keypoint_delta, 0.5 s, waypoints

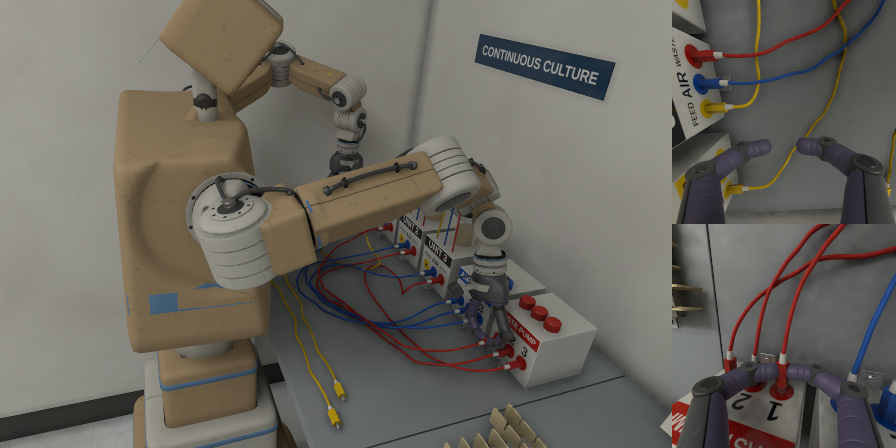R 329 603 711, 9 96 -26, -33 28 90, 5, tips 0 -12 129, 0 10 129. L 59 554 1219, 0 100 0, -95 0 -32, 25, tips 0 21 130, 0 -20 131. Base. Camera 635, 3 46 89, 100 -7 0

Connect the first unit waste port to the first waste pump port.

R512500504498501506502498496t500519488i500469465 L499500500t500501499i500500500
